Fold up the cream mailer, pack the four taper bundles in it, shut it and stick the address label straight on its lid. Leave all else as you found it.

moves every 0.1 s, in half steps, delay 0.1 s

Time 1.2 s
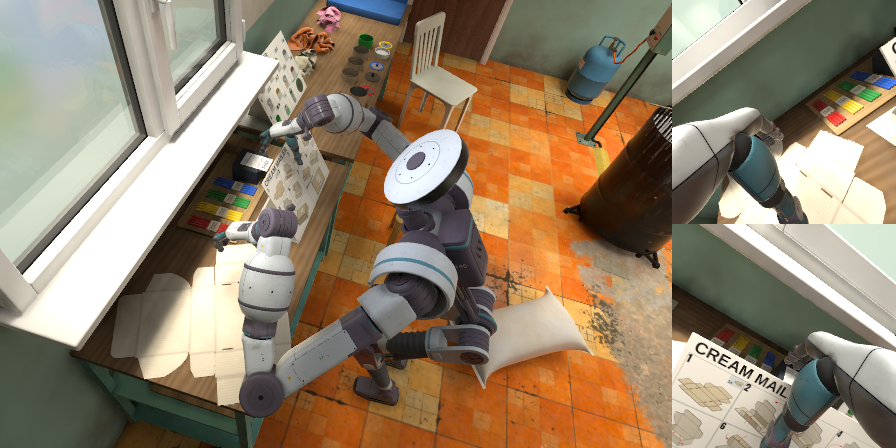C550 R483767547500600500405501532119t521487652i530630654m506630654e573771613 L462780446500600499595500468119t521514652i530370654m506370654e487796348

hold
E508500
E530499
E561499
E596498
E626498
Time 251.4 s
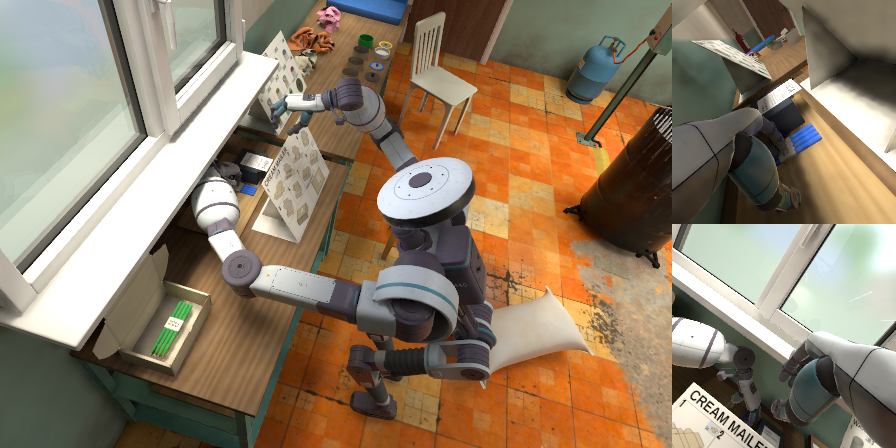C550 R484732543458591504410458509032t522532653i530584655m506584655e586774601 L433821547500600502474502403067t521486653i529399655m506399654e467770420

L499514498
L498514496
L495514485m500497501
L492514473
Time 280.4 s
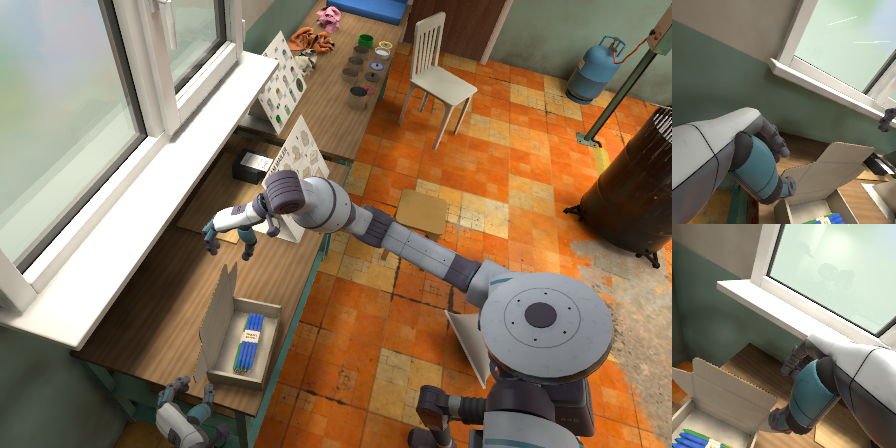C550 R455739412495599487401497515062t521517653i530599655m506600655e557758461 L446767339513553584599502483035t521470653i529415654m506414654e546753211

R484510482
L502500501501498502500
R504496501499500502500
hold
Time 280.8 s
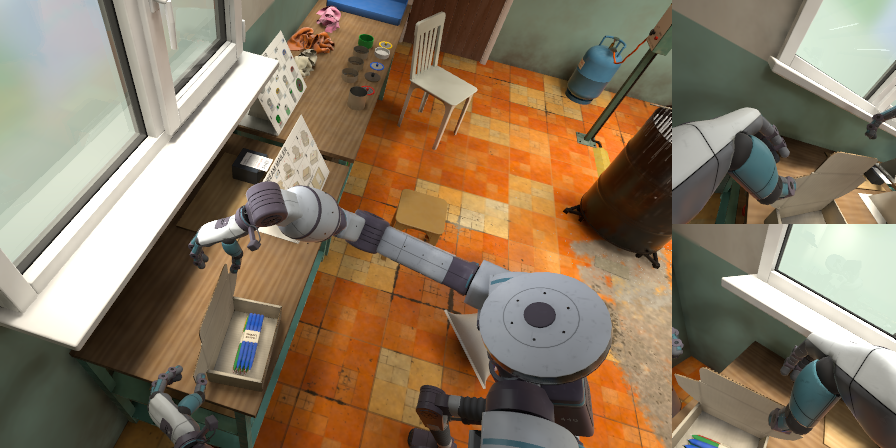C550 R452741408498599487401500516062t521517654i530599655m506600655e556757459 L443768343513550586599502484035t521470653i529415654m506414654e544754213

R496504501
hold
R498500501
R499500502 L499498498
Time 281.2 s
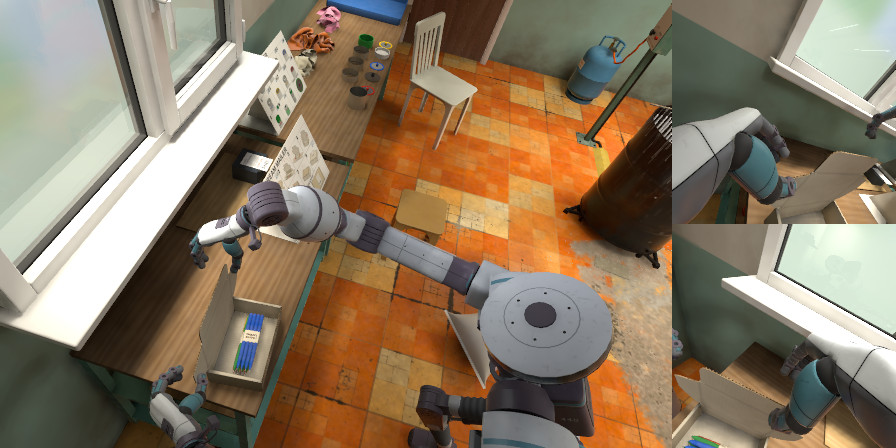C550 R452741408498599486401500516062t521517654i530599655m506600655e556758459 L443768343513550586599502484035t521470653i529415654m506414654e544754213

L498500499
hold
hold
hold
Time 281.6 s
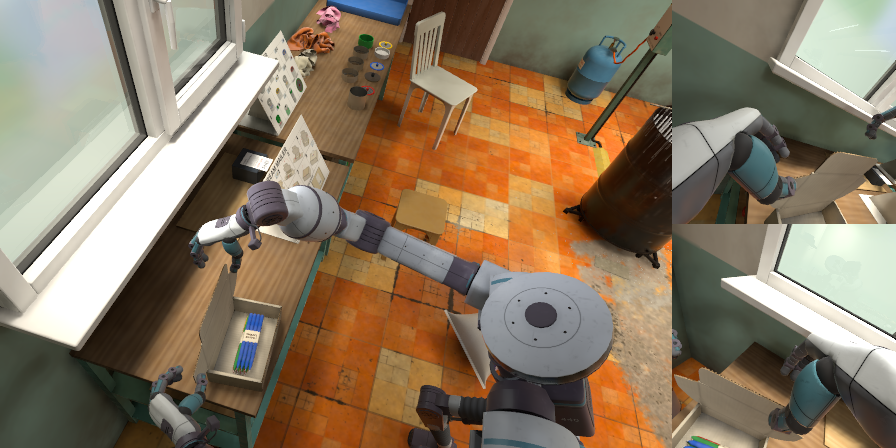C550 R451742408498599486401500516062t521517654i530599655m506600655e556758459 L443768342512550586599502484035t521470653i529415654m506414654e544754213

R474502468 L505514524t500497500i500502500m500503500
R447504438 L509528547t500495500i500504500m500504500e484498517
R428508416 L509538562m500504500e475496528
R427508419 L507538560t500496500i500504500m499504500
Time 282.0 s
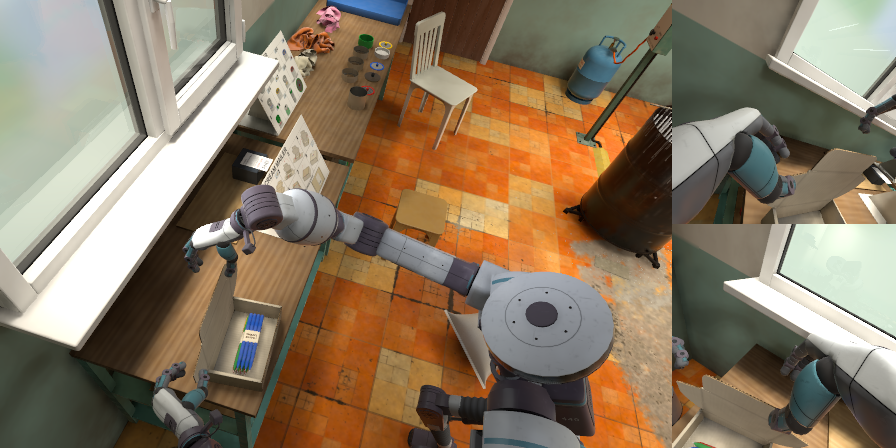C550 R445742400498599486401500516062t521517653i530599655m506600655e551755450 L444772348513550586599502484028t522466653i529417654m506418654e541754216

R432504420 L511536561t500496500i500504500m499504500
R436508422 L514534563t500496500i500504500m500504500
R452522433 L511534561t500496500i500504500m500504500
R468538447 L510534557t500496500i500504500m500504500
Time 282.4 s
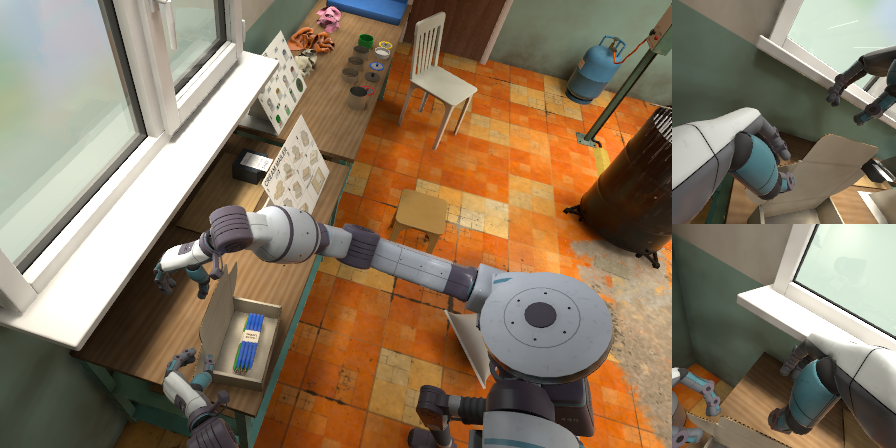C550 R432743384499599486401501515062t521517653i530599655m506600655e544749433 L445779361513550586599502484019t522462653i529422654m506422654e536755222

R485554461e496526487 L506524536t500496500i500504500m500504500
R496558470 Lt500496500i500504500m500505500
R501538481 Lt500496500i500504500m500505500
L499498498t499496500i500505500m500505500
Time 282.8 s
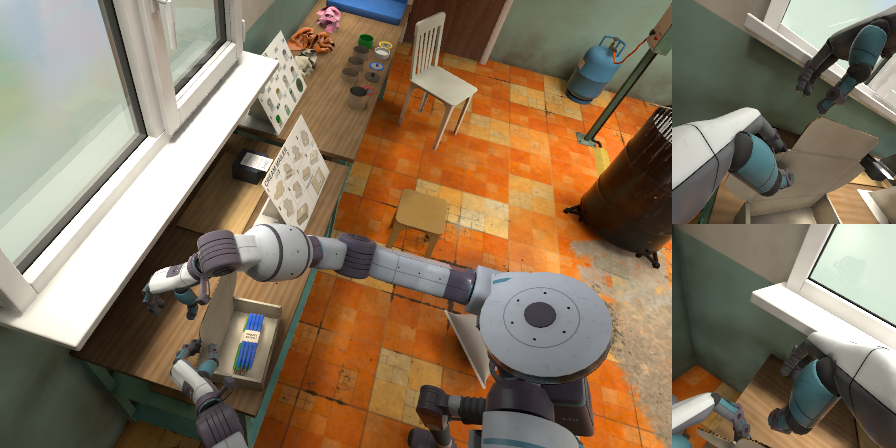C550 R429754377498599486401500516062t521517653i530599655m506600655e544755431 L446783367513550586599502484009t522457653i529427654m506428654e534756225

Lt499496500i500505500m500505500
Lt500496500i500505500m500505500
Lt500495500i500505500m500501500
Lt501494498i500503499m500502499
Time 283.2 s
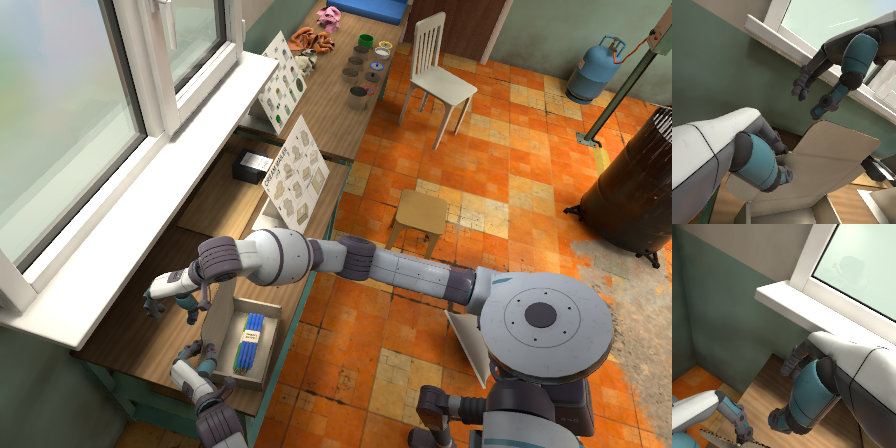C550 R429754376498599486401500516062t521517653i530599655m506600655e544755431 L446782367513550586599502484000t521453654i529432655m506433655e534756225

Lt502483494i500510496m501505497
Lt503473488i500516492m501509495
R502500499 L502500501t503472487i499518491m501510495
R504498499 Lt503471487i499519491m500511495
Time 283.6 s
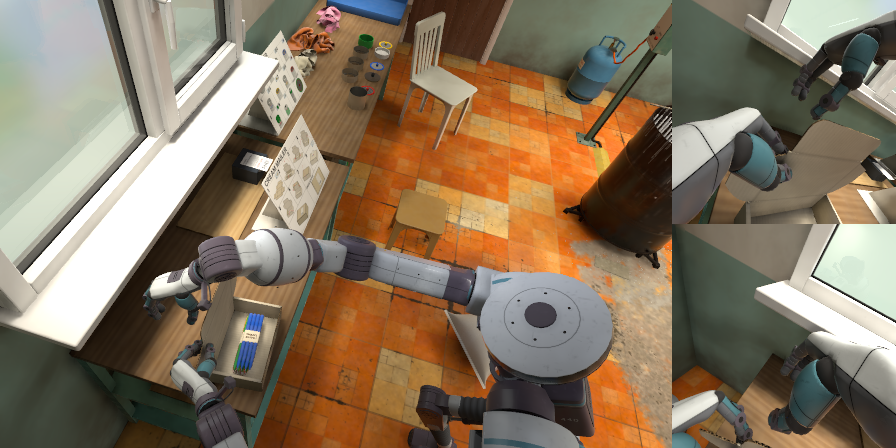C550 R429754376498599486401500516062t521517653i530599655m506600655e544755432 L446783367513550586599502484000t522450653i530433654m506433654e534756225

Lt503472488
Lm501511495
hold
hold
R520500496501500504500
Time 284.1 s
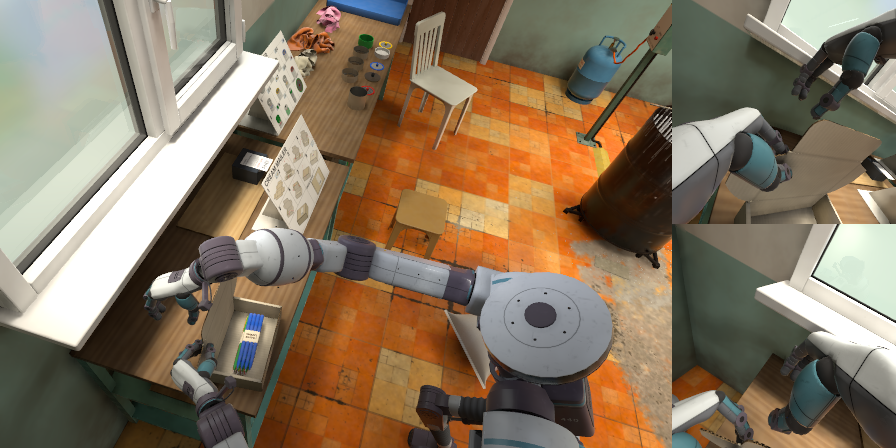C550 R430754376498599486401500516062t521517653i530599655m506600655e544755432 L446783367512550586599502484000t522451653i532434654m506433654e534756225

R540502493502500508500
R552504494501500510500
R550504494501500512500
R550506492502500514500
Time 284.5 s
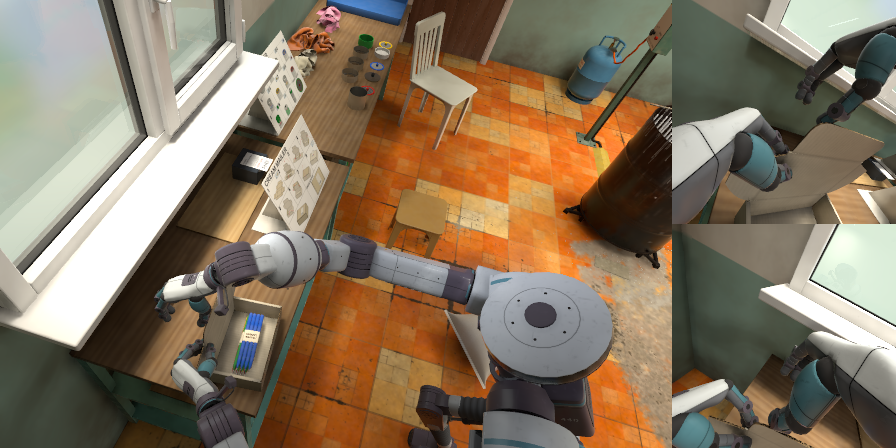C550 R438754375490599487402492516061t522518653i530599655m506600655e547762439 L447783367513550585599502484000t522451653i531434654m506433654e534756225

R549510490505500517500
R549516490504500522500t500497500
R547524491504498522500e531548543 Lt504470487i498516493
R543532492504498522500t499495500e533550543
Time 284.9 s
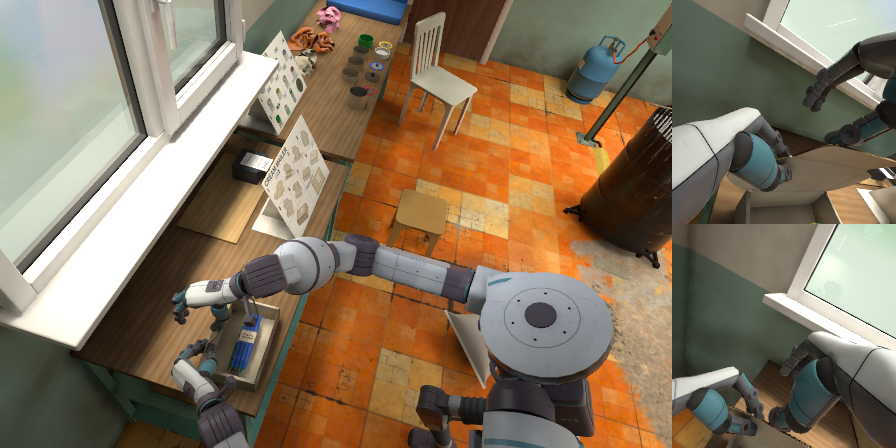C550 R447757373476596490404478516058t522521653i530599655m506600655e552772447 L447783367513550585599502484000t520452653i532437653m506432655e534756225

R540538493505500524500t498493500e534552538 Lt506469487i497514494
R535548492505500526500t498492500
R527552494505500526500t498491500
R516558498505500526500t497491500
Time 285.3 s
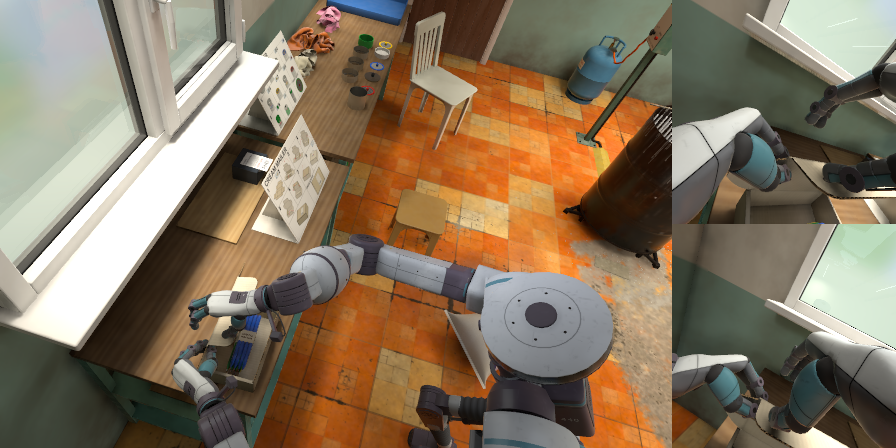C550 R454763372459591492409460515059t523520653i530599655m506600655e559783454 L447783368513550586599503484000t520452653i529437653m506432655e534756225

R506556498505498526500t497490500
R496554501505498524500t497490500
R490542503505500517500
R494506502500500500500e501498502
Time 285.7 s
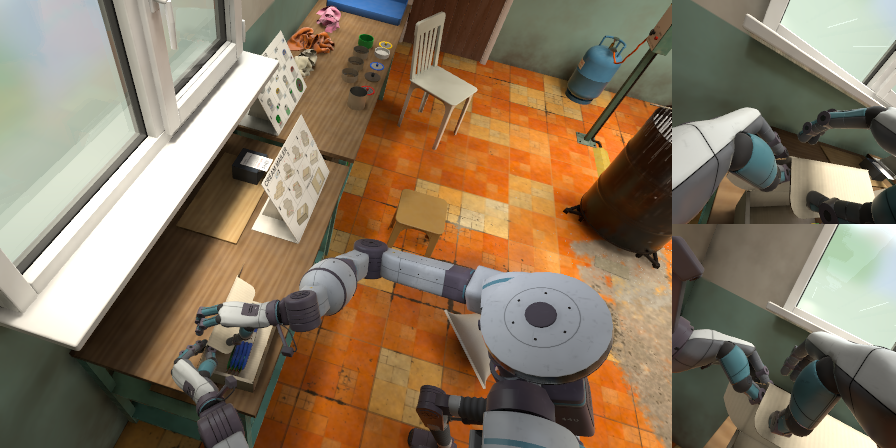C550 R454772372446584494416447513067t520512653i530599655m506600655e565793457 L446783368512550586599503484000t520452653i528436654m506432655e534756225

R504470499497500482500t499499500e478460496
R512446497494500473500t500501500e465440487
R515446500495500468500t500503500
R507444517496500470500t501504501
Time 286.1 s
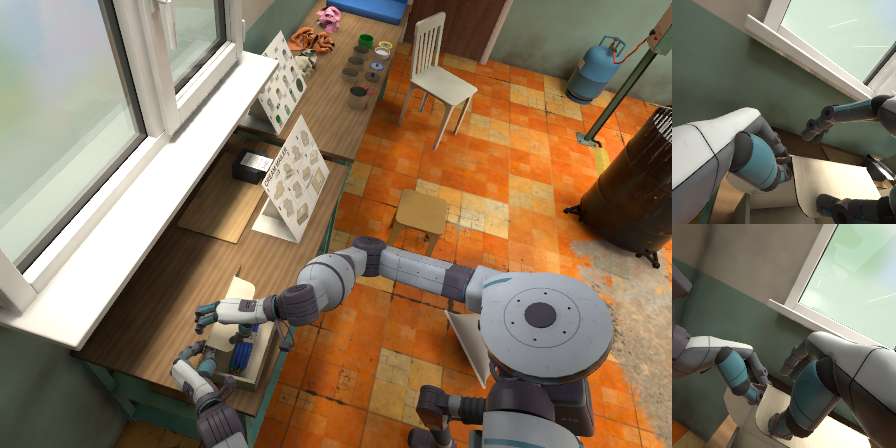C550 R456765372460591492409461514067t520512653i530599655m506600655e560783455 L446783367512550586599502484000t520452653i528436654m506432655e534756225

R498444536496500472500t501503501
R493442550494500473500t501503500
R493444550495500474500
R497462534498500484500t501502500 Lt508469487m501512494
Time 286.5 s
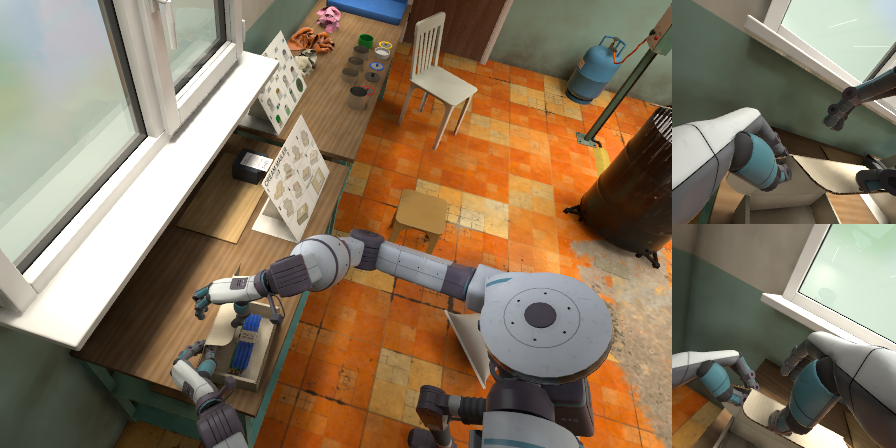C550 R456754380478597489403480515063t521516653i530599655m506600655e556772454 L446782367512550586599502484000t520452653i528435654m506433655e534756225

hold
hold
hold
R503502547489500499500t500503500i500496500m500496500e521510531 Lt503484495i500508497m500506497
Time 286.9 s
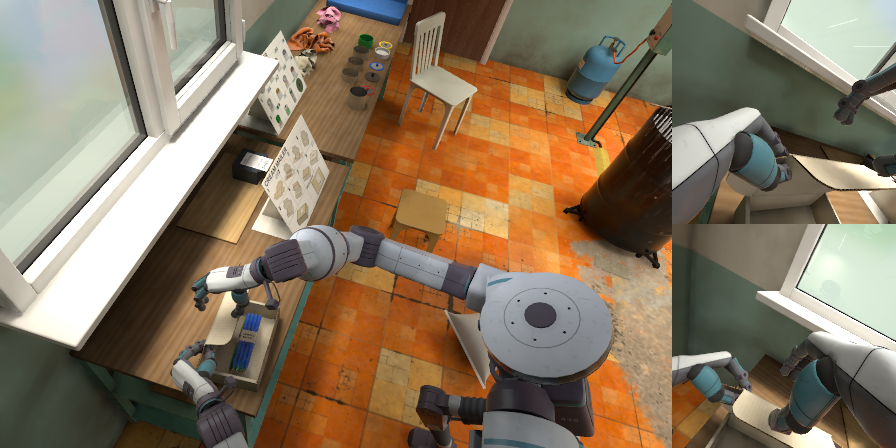C550 R456752382481598489403483515063t521517654i530599655m506600655e555770454 L446783367512550586599502484000t521452653i528435654m507433655e534756225

R507502592479500498500t500506500i500493500m500493500e544526558 Lt499500500i500501500m499500500
R510504622472500497500t500509500i500490500m500490500e555538570 Lt500501500i500499500m500499500
R511506620470498498500t500511500i500489500m500490500e555540561 L501502502
R508506616470498498500t500511500i500494500m500495500e553536556 L496504487494498502500i500499500m501499500
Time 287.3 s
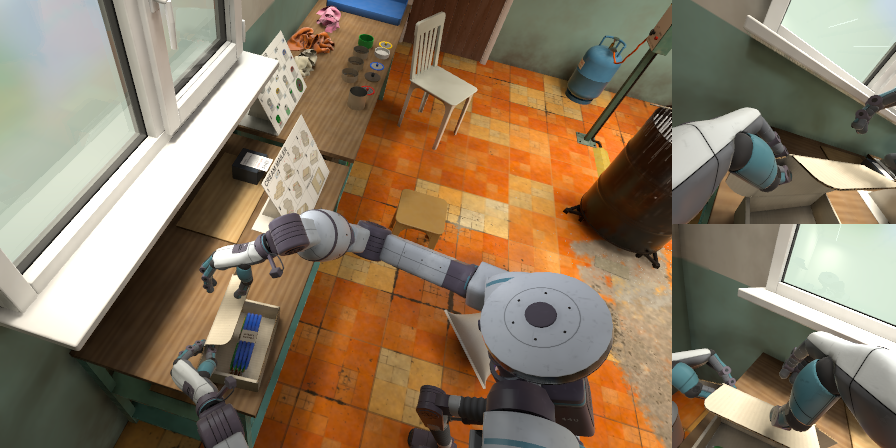C550 R458753402483595473402487517043t522526654i530589655m506589655e565776466 L447782367512550586599502484001t520454654i528434654m507432655e534756225

R509506612470500498500t500504500i500494500m500495500 L492506473488496503500t501500500i500499500m500499500
R509518606468500499500t500503500m500496500 L490506465487496506500t500504499i500495499m500495499e510484485
R509532599466498499500t500504499i500495499 L490506465487496506500t500509499i500489500m500492499e510482485
R508542595463498502500t500501500i500499500 L488506466487496506500t500511500i501487500m499490500
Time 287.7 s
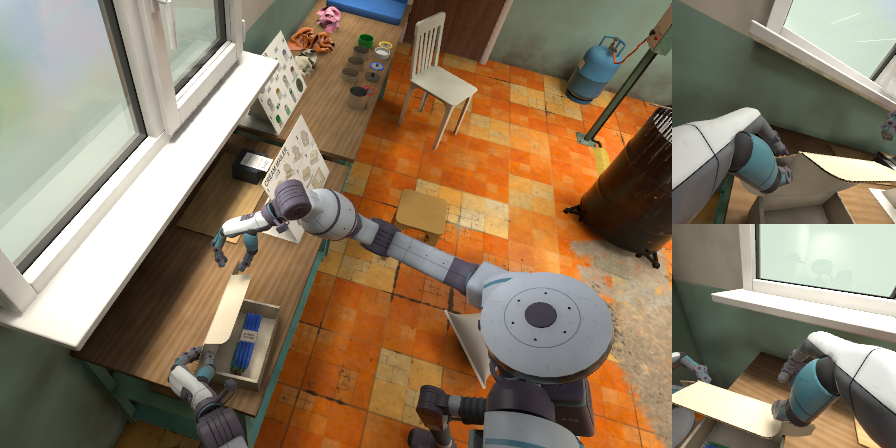C550 R459755423484587453402492518031t522532654i530583655m506584655e575785475 L445784361508557582599504487010t521458653i528428654m507427654e536753222

R509546591461498503500t500501500 L489508468485494506500t501510500i501489500m499490500
R509546591461498503500 L490508465485494506500i501494500
R509548583462498505500 L493506469487496506500m500497500
R506558559463502508500 L494504479490498503500
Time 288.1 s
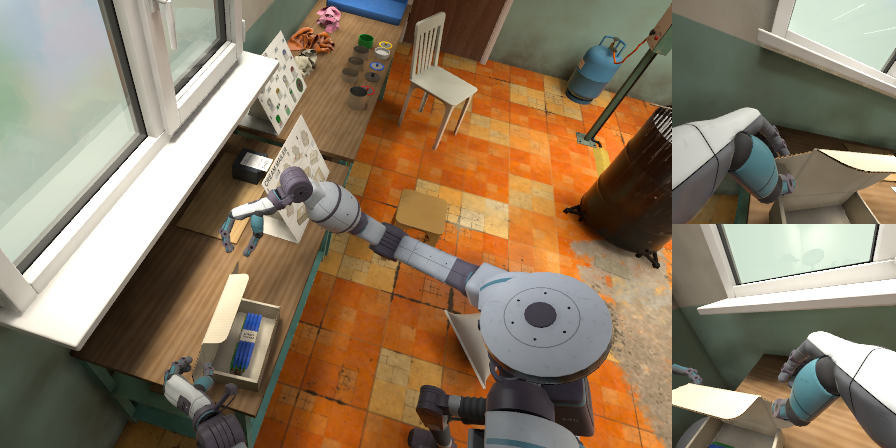C550 R460764440484571431402496519030t522533654i530583655m506583655e586797479 L443786354503565576599507490030t521467653i530417654m506417654e538752219

R504570530463506510500
R503580512464510512500 L498502499
R503576503468510513500
R501550498480508510500
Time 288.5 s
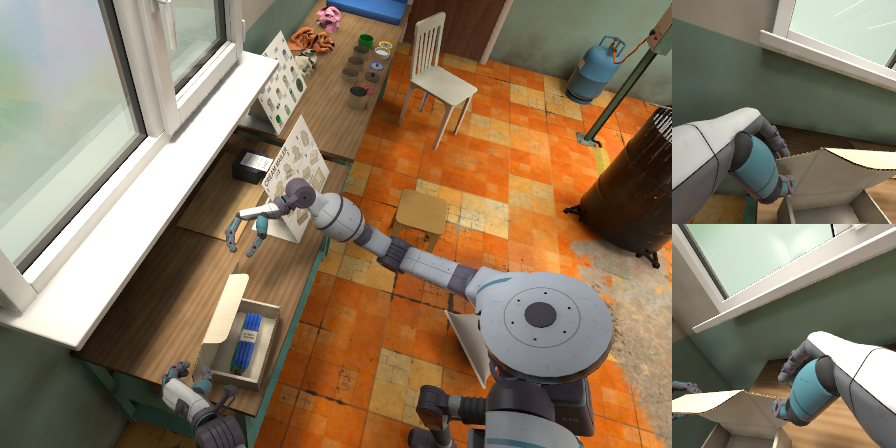C550 R461777444475550417403494525030t522533654i530583655m506583655e596815475 L442786353503567575599507490030t521467653i530417654m506417654e538752219

R499518496491504505500
hold
R499500498
hold
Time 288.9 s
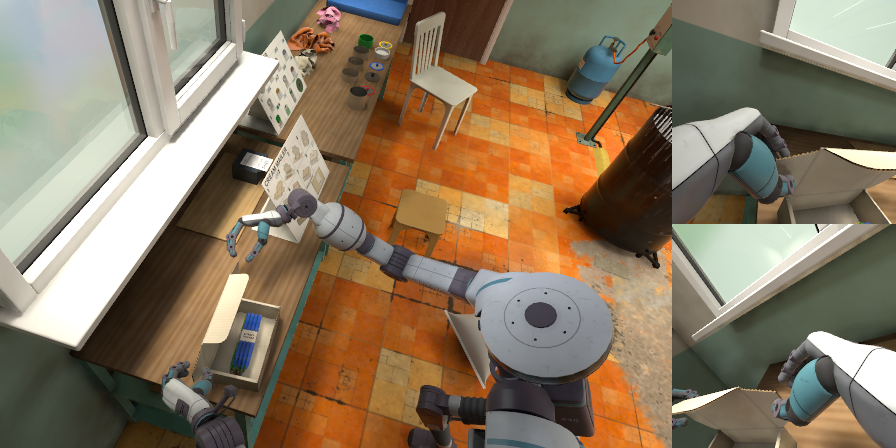C550 R461780444472546416404493527030t522533654i530583655m506583655e598818473 L442786353503567575599507490030t521467653i530417654m506417654e538751219

hold
R496508485t500504500i500495500m500496500 L501500502t500497500i500502500m500503500
R489516470499500498500t500506500i500494500m500495500 L501500504t500495500i500503500m500505500
R485522461i500493500m500495500 L499500504499500498500i500503500
R485522463499500498500t500505500i500493500m500495500 Lt500496500i500503500m500505500
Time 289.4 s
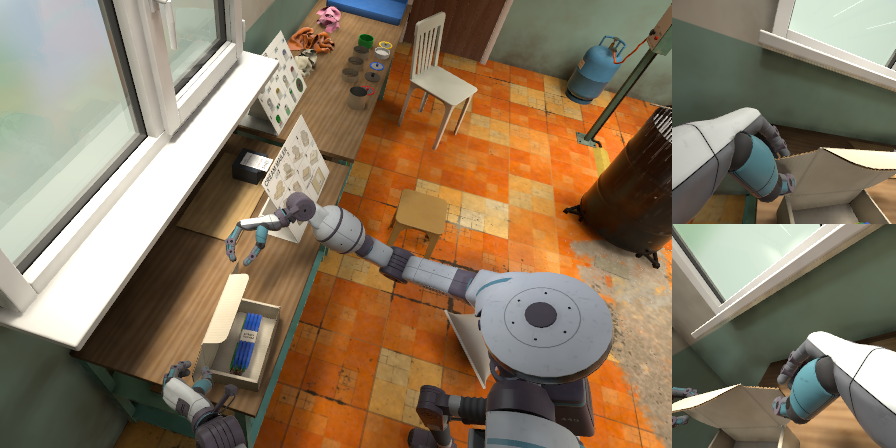C550 R459782439473546416404494527020t522538654i530577655m506579655e597819471 L442786353503567575599507490022t522463653i530420654m506421654e538752220

R487522462t500505500i500493500m500495500 L499500504499500498500i500503500m500505500
R488520464499500498500t500505500i500493500m500495500 Lt500497500i500504500m500505500
R491512476t499505500i500493500m500495500 Lt500497500m500505500
Rt499505500i500494500m500495500 Lt500497500i500504500m500505500
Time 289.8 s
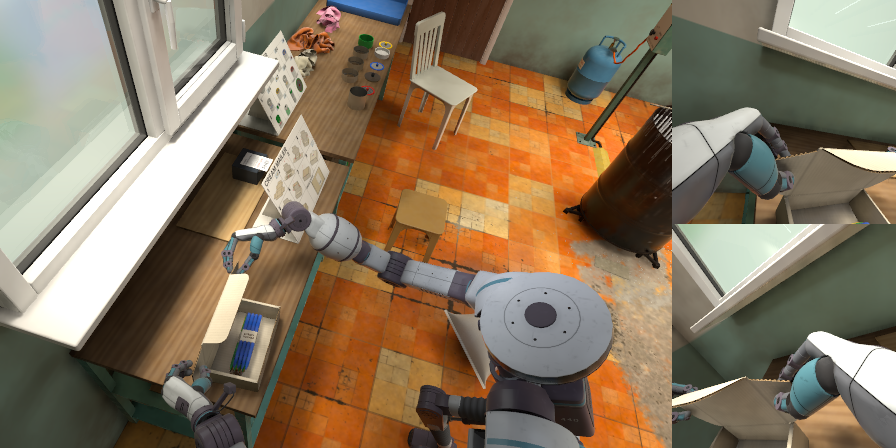C550 R457786432474546415404495527007t522544654i530569655m506573655e595821468 L442786354504567574599506490014t522460653i530424654m506427654e538751220

Rt500505500i500496499m500495500 Lt500497500i500504500m500505500
R502500501500502500500t500501500m500495500 L501500502499498498500t499497500i500504500m500505500
R509502502500514500500t500502499i500496499m500499500 L504500505501490498500t499497500i500504500m500505500
R518502503500528500500t501510496i500491497m500498498 L507502510502480499500t500497500i500504500
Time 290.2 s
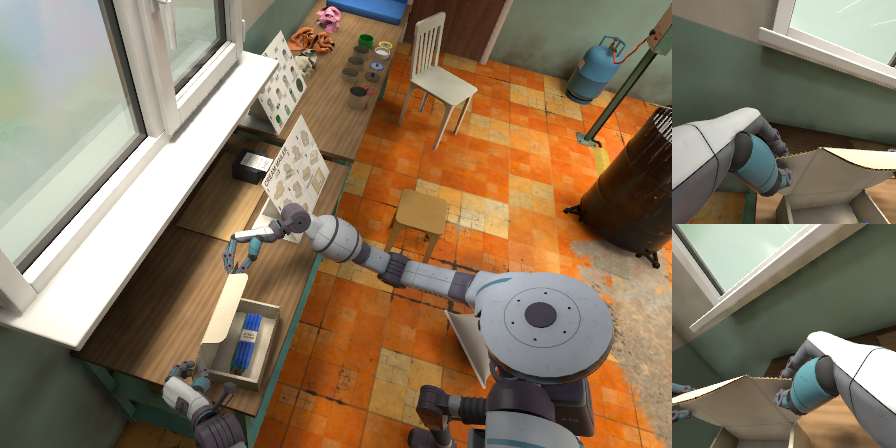C550 R457786432471546416405495530001t521545654i530566655m506568655e597822468 L442786354502566575600505493005t521456653i530429654m506433655e538751220

R522502504498536501500t502520493i499486495m500496497 L510502512502472499500t500499500i500504500m500500499
R522500504498538501500t502525491i499483493m500493496 L508500514502470499500t500501500i500504500m500500499
R521500502498538501500 L508502514502470499500i500504500e493514510
R520500498498538501500 L508502512502470501500t501495499i500502499m500503499
